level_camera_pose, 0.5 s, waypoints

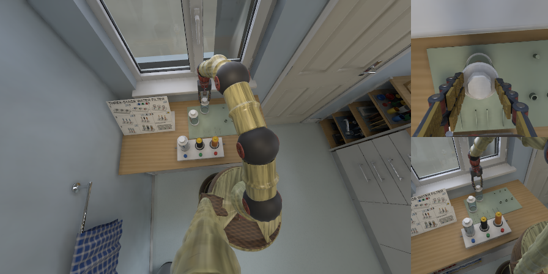R -4 884 650, 1 100 -1, 100 -1 8, 52. Camera 1065, 0 93 36, 100 0 0
R499721413501600499600499508052

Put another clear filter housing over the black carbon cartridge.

R499722413501600500600499507031
